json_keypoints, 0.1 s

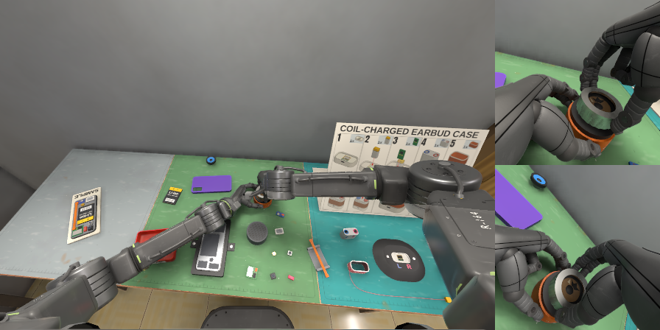R 494 -54 858, -1 0 -100, 99 13 -1, 48, tips 12 6 104, 20 67 106, 6 67 105, -8 34 55, -17 32 50. L 490 -40 822, 9 -86 -50, -100 -10 0, 56, tips 13 -6 104, 20 -76 106, 6 -73 105, -9 -36 47, -18 -35 42. Base. Camera 130 0 1438, 64 0 -77, 0 -100 0
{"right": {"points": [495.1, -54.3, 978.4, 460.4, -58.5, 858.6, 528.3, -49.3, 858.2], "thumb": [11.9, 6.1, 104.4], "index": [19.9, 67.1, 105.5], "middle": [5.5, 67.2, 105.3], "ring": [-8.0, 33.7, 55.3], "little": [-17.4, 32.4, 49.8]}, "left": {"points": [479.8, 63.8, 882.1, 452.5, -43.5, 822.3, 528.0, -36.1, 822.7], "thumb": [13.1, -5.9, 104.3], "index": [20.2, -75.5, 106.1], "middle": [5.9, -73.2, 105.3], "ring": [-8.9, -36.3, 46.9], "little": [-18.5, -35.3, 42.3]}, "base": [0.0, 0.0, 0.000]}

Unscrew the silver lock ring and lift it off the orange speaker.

{"right": {"points": [494.9, -54.4, 977.9, 469.5, -63.0, 858.1, 518.4, -45.5, 857.7], "thumb": [12.9, 21.1, 103.4], "index": [19.9, 62.1, 104.5], "middle": [5.5, 62.2, 104.3], "ring": [-8.0, 33.7, 52.3], "little": [-17.4, 32.4, 47.8]}, "left": {"points": [479.8, 63.5, 881.6, 460.0, -43.1, 821.8, 520.6, -37.1, 822.1], "thumb": [17.0, -49.0, 91.3], "index": [17.8, -49.5, 103.4], "middle": [5.2, -52.2, 100.8], "ring": [-8.6, -36.1, 46.8], "little": [-18.2, -35.3, 42.2]}, "base": [0.0, 0.1, 0.000]}
